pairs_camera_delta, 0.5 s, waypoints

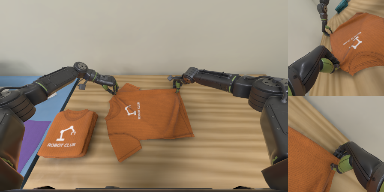R 221 -46 787, 1 68 73, -7 -73 68, 30, tips 15 25 125, 21 69 125, 4 70 126, -13 68 122, -27 71 109. L -185 -20 704, 17 62 77, -98 21 5, 0, tips 13 -38 125, 18 -51 126, 3 -48 126, -12 -47 121, -27 -49 109. Base. Head 0 50. Camera 591, 0 -64 -77

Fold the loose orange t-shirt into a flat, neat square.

R: position x=+0 y=+7 z=-4 rotation rx=-0.6 ry=-0.2 rz=-0.5 grip=-17 thumb thumb_x=+0 thumb_y=+9 thumb_z=+0 index index_x=+0 index_y=-9 index_z=+0 middle middle_x=+0 middle_y=-11 middle_z=+0 ring ring_x=+0 ring_y=-11 ring_z=+0 little little_x=+0 little_y=-9 little_z=+0 | L: position x=+0 y=+0 z=+0 rotation rx=-0.2 ry=-0.5 rz=+0.5 thumb thumb_x=+4 thumb_y=-29 thumb_z=-13 index index_x=+1 index_y=+17 index_z=-7 middle middle_x=+2 middle_y=+8 middle_z=-5 ring ring_x=+0 ring_y=+0 ring_z=+0 little little_x=+0 little_y=-1 little_z=+0 | base forward=+0 left=+0 turn_left=+0.0 | head pan=+0.1 tilt=+0.0
